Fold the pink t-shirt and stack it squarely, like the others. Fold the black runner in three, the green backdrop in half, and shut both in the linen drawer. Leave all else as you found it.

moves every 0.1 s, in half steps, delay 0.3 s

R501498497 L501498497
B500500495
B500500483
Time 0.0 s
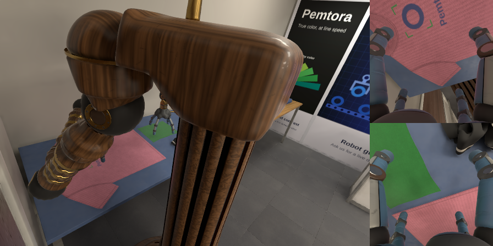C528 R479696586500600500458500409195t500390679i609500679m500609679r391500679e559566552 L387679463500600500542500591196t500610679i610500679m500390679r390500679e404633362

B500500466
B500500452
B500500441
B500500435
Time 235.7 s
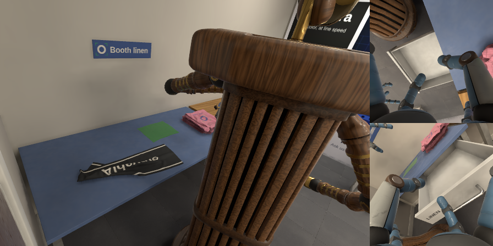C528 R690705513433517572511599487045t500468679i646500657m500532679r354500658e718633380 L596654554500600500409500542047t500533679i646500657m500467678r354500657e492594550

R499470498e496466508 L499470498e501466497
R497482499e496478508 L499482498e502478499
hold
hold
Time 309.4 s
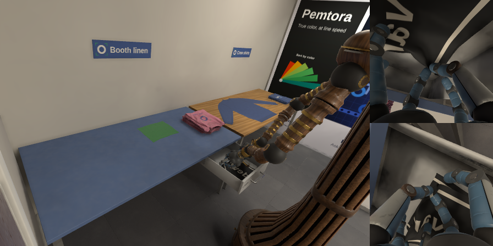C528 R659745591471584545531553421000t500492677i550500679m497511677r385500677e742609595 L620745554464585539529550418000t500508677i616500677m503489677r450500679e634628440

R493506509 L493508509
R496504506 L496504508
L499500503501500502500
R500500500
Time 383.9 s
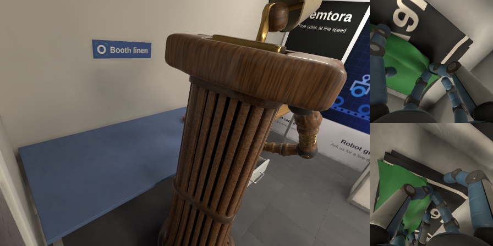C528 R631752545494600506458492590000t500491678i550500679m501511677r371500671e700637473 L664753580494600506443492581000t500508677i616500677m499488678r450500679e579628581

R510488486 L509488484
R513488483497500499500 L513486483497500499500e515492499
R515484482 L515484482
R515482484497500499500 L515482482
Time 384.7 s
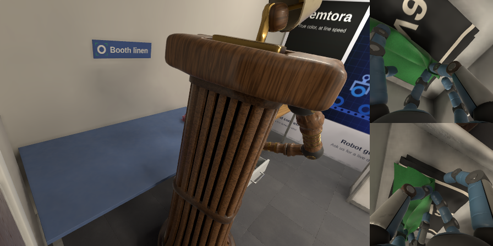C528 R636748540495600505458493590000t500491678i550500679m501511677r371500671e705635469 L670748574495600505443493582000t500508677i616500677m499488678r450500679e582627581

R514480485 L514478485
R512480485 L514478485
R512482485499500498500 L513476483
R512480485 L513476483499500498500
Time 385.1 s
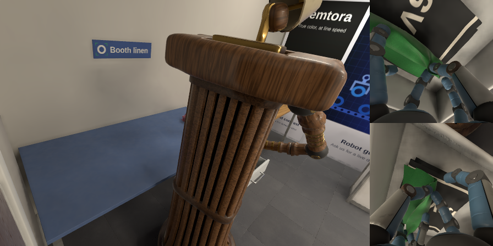C528 R639743536496600504458494590000t500491678i550500679m501511677r371500671e710631467 L674743571496600504442495582000t500508677i616500677m499488678r450500679e584625581

R512480485497500499500 L513478483
R510480486497500499500 L511476483497500499500
R510480486 L512476485497500499500
R512478485497500497500 L510476488e511488502
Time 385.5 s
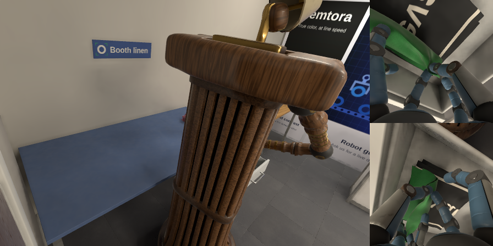C528 R642739533497600504458495590000t500491678i550500679m501511677r371500671e714629464 L677738567497600504442495582000t500508677i616500677m499488678r450500679e585624581

R512480485 L512474485499500498500e512486504
R510480488 L510474486
R510480486 L510474486497500499500
R508478487497500499500 L510474486
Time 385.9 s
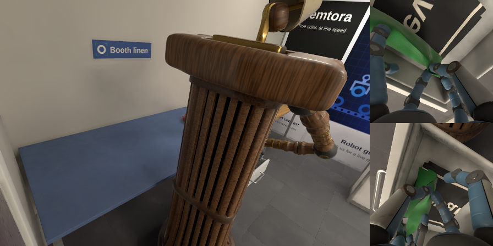C528 R645735530498600502458497590000t500491678i550500679m501511677r371500671e717626462 L680733564498600503442497582000t500508677i616500677m499488678r450500679e587622582

R509478488 L508474487
R507478491 L507474489
R507480489 L507472491
R505482490 L505474490
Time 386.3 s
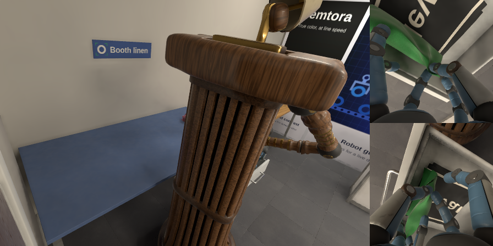C528 R647731527498600501458498591000t500491678i550500679m501511677r371500671e719624461 L682728561498600501442498582000t500508677i616500677m499488678r450500679e588621583

R506484492 L503476490
R505488496 L502482493
R501490497 L501488496
L499494498
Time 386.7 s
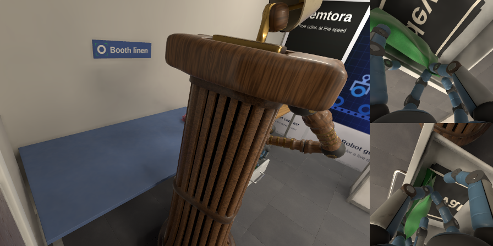C528 R649727525498600501458498591000t500491678i550500679m501511677r371500671e722621459 L684723559498600502442498582000t500508677i616500677m499488678r450500679e589619583

hold
hold
hold
hold
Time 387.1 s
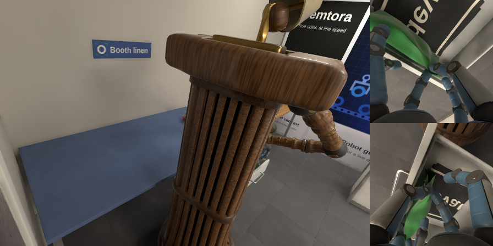C528 R650725525498600501458498591000t500491678i550500679m501511677r371500671e723620458 L685721558498600501442498582000t500508677i616500677m499488678r450500679e590618584

hold
R496498499 L496498499
hold
hold
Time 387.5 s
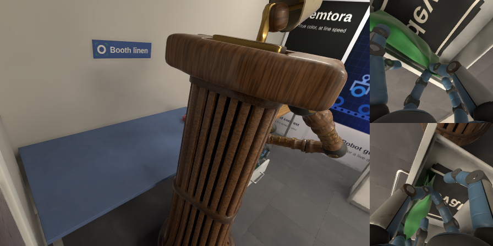C528 R650725525498600501458498591000t500491678i550500679m501511677r371500671e723620458 L685721558498600501442498582000t500508677i616500677m499488678r450500679e590618584

hold
hold
hold
hold
hold
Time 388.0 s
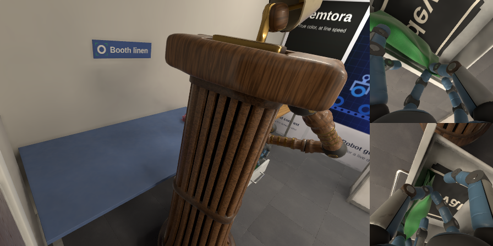C528 R650725525498600501458498591000t500491678i550500679m501511677r371500671e723620458 L684721558498600501442498582000t500508677i616500677m499488678r450500679e590618584

R499506498 L497496499
R499514498 L499496496
R499514498 L498496494499500498500
R499512498
R498514501 L494500500
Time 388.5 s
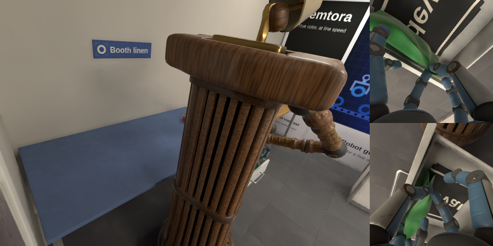C528 R650726525498600501458498591000t500491678i550500679m501511677r371500671e723620458 L684721558498600501442498582000t500508677i616500677m499488678r450500679e590618584

R496514501 L494504502
R493512505 L493510505
R491512505e494504513 L491512505
R491512505 L491512505e504498499
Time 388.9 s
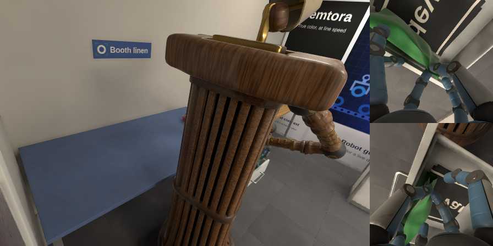C528 R650729525498600501458498591000t500491678i550500679m501511677r371500671e722622458 L684720558499600501442498582000t500508677i616500677m499488678r450500679e589618584

R493510505 L492510507e504498499
R491508505502500499500 L492510507503500501500
R491508505 L491510505
R491508505 L491508505
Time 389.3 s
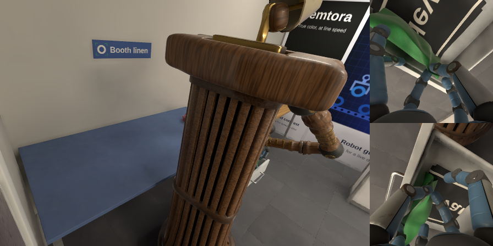C528 R649733526498600501458498591000t500491678i550500679m501511677r371500671e720623460 L683724559499600501442498582000t500508677i616500677m499488678r450500679e588619584

R492508507501500502500 L490510508
R492506507 L489510510
R492504507503500501500 L491508510
L493504505
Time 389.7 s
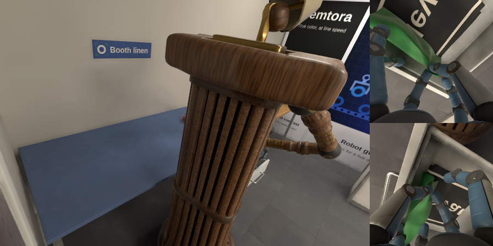C528 R647735527498600502458498591000t500491678i550500679m501511677r371500671e718625461 L682726561498600502442497582000t500508677i616500677m499488678r450500679e588620583

hold
hold
R497500499 L497498499501500502500
hold
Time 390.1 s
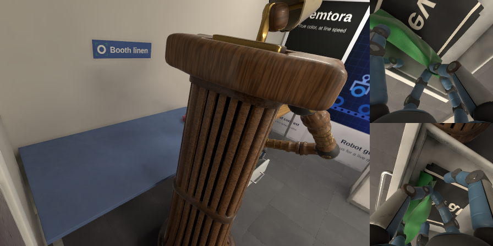C528 R646736529497600503458496590000t500491678i550500679m501511677r371500671e718625461 L680728562498600502442497582000t500508677i616500677m499488678r450500679e586620584

hold
hold
hold
hold
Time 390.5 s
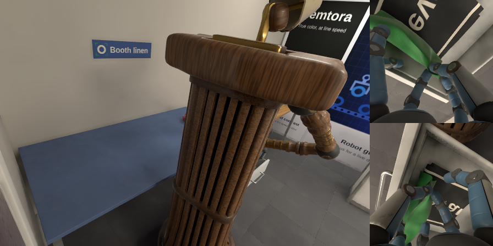C528 R646736529497600503458496590000t500491678i550500679m501511677r371500671e718626461 L680728562497600502442496582000t500508677i616500677m499488678r450500679e587620583

hold
hold
L498498501
R496500501 L496500501
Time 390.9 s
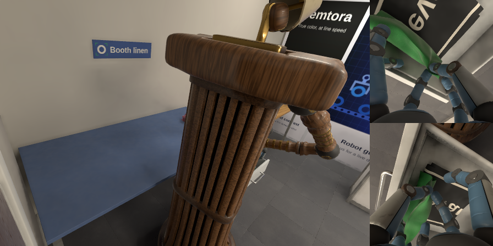C528 R646736529497600503458496590000t500491678i550500679m501511677r371500671e718626461 L680728562497600502442496582000t500508677i616500677m499488678r450500679e587620583

R495502504 L495504504
R494506506 L492508507
R492508507 L491510510
R490508508 L490514512502500499500
R491510510 L488516513
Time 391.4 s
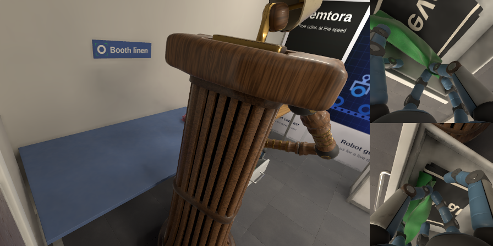C528 R646737529497600503458496590000t500491678i550500679m501511677r371500671e717626462 L679729563497600502442496582000t500508677i616500677m499488678r450500679e587621583

R491512510503500501500 L488516513
R491510510 L488514513501500502500
R489510510 L488514513
R489510510 L487516511
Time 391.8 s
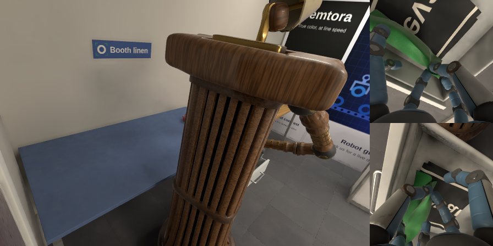C528 R644739531497600503458496590000t500491678i550500679m501511677r371500671e715627463 L678732566497600503442496582000t500508677i616500677m499488678r450500679e585621583

R491510510 L486516514502500499500
R491510510503500501500 L486516515
R491512510 L488516515503500501500
R491512510 L488516513
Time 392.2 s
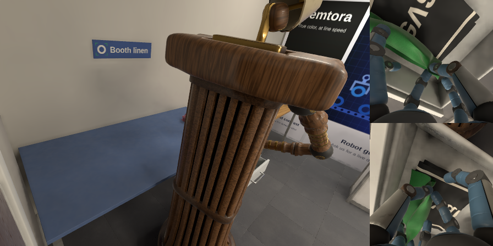C528 R642741534497600503458495590000t500491678i550500679m501511677r371500671e713629464 L675736569496600503443495582000t500508677i616500677m499488678r450500679e584623583

R489510510503500501500 L487516511503500501500e504500499
R491510510 L486516514
R491510510501500502500 L488514513
R490510508501500502500 L488514513501500502500
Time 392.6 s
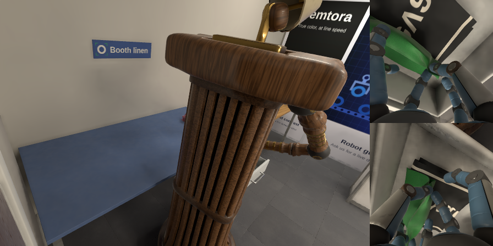C528 R640744536496600505458494590000t500491678i550500679m501511677r371500671e711631466 L673740572495600505443494582000t500508677i616500677m499488678r450500679e583624582

R490510508503500501500 L488514513
R493510509 L487516511503500501500
R491508510503500501500 L485516512503500501500
R491508510503500503500 L485516512503500501500
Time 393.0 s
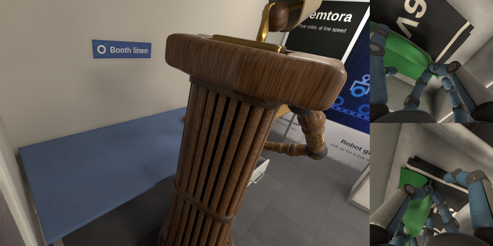C528 R639747538495600505458493590000t500491678i550500679m501511677r371500671e709633467 L671744575494600505443492582000t500508677i616500677m499488678r450500679e583624582

R491508510 L486514514503500501500
R493508509503500501500 L488514513503500501500
R492506507503500501500 L488512513503500501500
R492506507503500501500 L489510510503500501500
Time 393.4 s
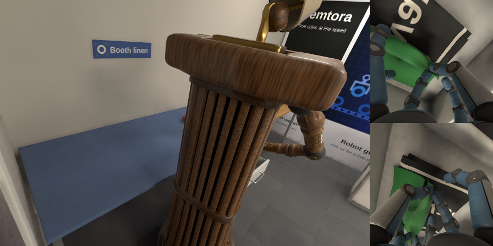C528 R637749541493600507458491590000t500491677i550500679m501511677r371500671e706635468 L667748579493600507443490581000t500508677i616500677m499488678r450500679e582626581

R493504505 L492506507503500501500
R496502501 L495504504
R498500501 L496502501
R497500499501500502500
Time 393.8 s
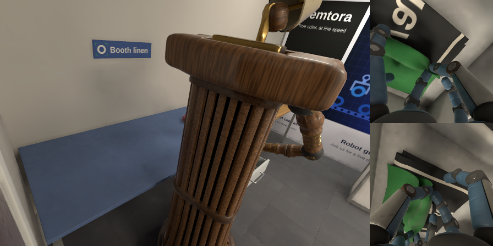C528 R635751543492599508458489590000t500491677i550500679m501511677r371500671e705636468 L666750581492599509443489581000t500508677i616500677m499488678r450500679e581627581

hold
hold
hold
hold
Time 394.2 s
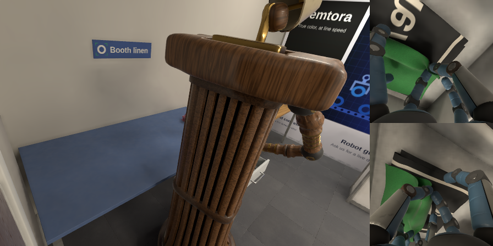C528 R635751543491599509458489590000t500491677i550500679m501511677r371500671e705636468 L665751581492599509443488581000t500508677i616500677m499488678r450500679e581627581

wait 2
Lt500511500m501492501
hold
Lt500512500m501492501
Lt500513500m500492500
Lt500515501m500492500
Lt500516502m500492500
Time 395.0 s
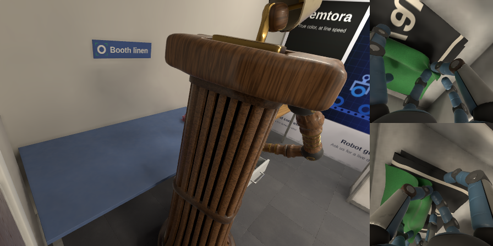C528 R635751543491599509458488590000t500491677i550500679m501511677r371500671e705636468 L665751581492599509443488581010t500515677i616500677m500485677r450500679e581627581

Lm500492500
Lm500491500
Lm500489501
hold
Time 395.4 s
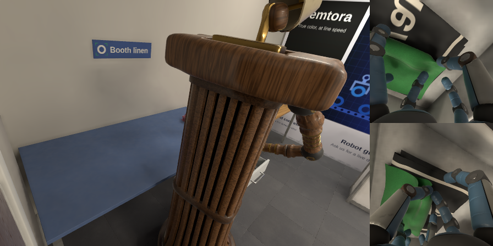C528 R635751543491599509458488590000t500491677i550500679m501511677r371500671e705636468 L665751581492599509443488581037t500532678i616500677m500476678r450500679e581627581

hold
hold
hold
Rt500490500m499508501
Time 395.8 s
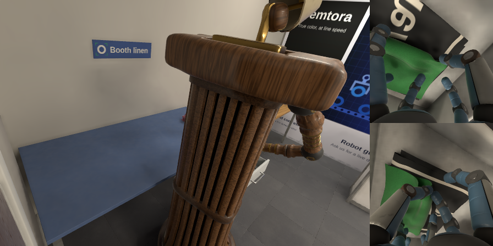C528 R635751543491599509458488590000t500491677i550500679m501511677r371500671e705636468 L665751581492599509443488581053t500537679i616500677m500465678r450500679e581627581

Rt500489500
Rt500489500m499508501
Rt500487500m500508500
Rt500485501m500508500
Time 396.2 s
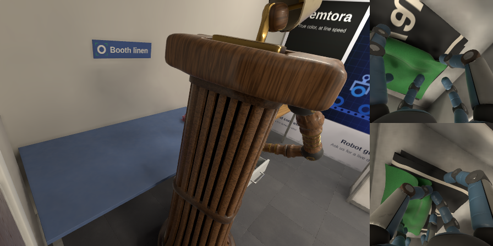C528 R635751543491599509458488590009t500485677i550500679m500514677r371500671e705636468 L665751581492599509443488581055t500537679i616500677m500463679r450500679e581627581

Rt500484502m500508500
Rm500510501
Rm500511501
Rm500511502
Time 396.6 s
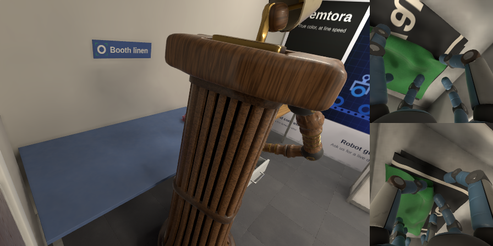C528 R635751543491599509458488590036t500468678i550500679m500523677r371500671e705636468 L665751581492599509443488581055t500537679i616500677m500463679r450500679e581627581

hold
hold
hold
R500488500 L497488499
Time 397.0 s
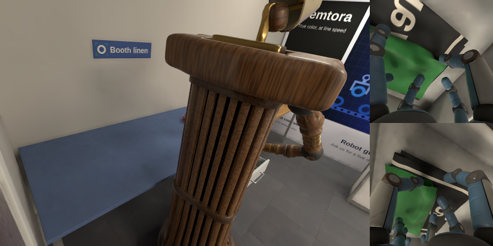C528 R635751543491599509458488590053t500463679i550500679m500535679r371500671e705636468 L665751581492599509443488581055t500537679i616500677m500463679r450500679e581627581

R500476500 L497476499
R499464498e515484505 L497464499e498482518
R497454499e519480506 L497454497
R498444501e521480505 L497442497
